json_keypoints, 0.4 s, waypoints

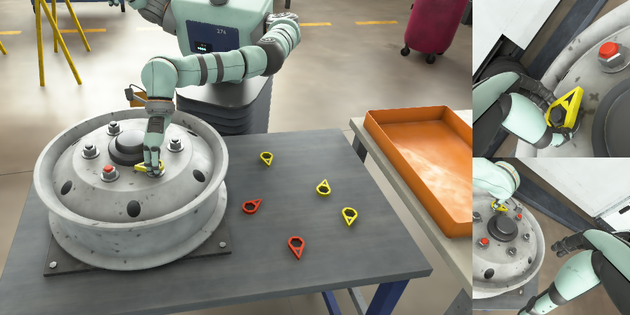R 455 -107 469, 0 0 -100, 100 0 0, 81, tips 13 -10 103, 18 89 104, 3 90 105. L 732 102 201, 0 0 -100, -94 -33 0, 33, tips 13 -16 104, 18 -61 105, 3 -60 105. Base. Camera 1318 484 783, -74 -24 -63, -34 94 4
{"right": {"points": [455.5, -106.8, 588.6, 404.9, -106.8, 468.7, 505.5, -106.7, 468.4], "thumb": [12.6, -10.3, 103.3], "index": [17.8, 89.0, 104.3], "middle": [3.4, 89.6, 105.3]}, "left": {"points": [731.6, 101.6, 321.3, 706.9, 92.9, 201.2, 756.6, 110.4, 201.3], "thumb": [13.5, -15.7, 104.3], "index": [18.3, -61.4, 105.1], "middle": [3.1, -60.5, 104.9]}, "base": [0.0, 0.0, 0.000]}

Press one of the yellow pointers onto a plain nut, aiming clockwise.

{"right": {"points": [455.3, -105.8, 588.8, 404.7, -105.8, 468.9, 505.3, -105.8, 468.7]}, "left": {"points": [731.8, 101.8, 317.3, 713.6, 95.3, 197.3, 749.9, 108.0, 197.3], "thumb": [15.0, -42.2, 96.8], "index": [17.3, -42.5, 100.1], "middle": [4.1, -51.5, 102.4]}, "base": [0.4, 0.0, 0.000]}
